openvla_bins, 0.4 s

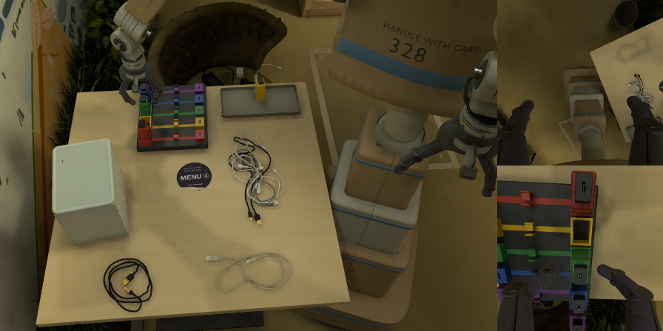R -311 -193 1388, -2 57 82, -100 5 -6, 48, tips 0 -32 146, 0 32 146. L 334 23 802, -1 57 82, -95 -26 16, 126, tips 0 75 146, 0 -74 147. Base. Camera 1124, 1 -57 -82

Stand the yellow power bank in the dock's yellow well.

134 111 106 128 128 128 98 128 128 128 128 128 128 128 128 128 128 128 128 255 128 128 128 128 128 128 128 128 128
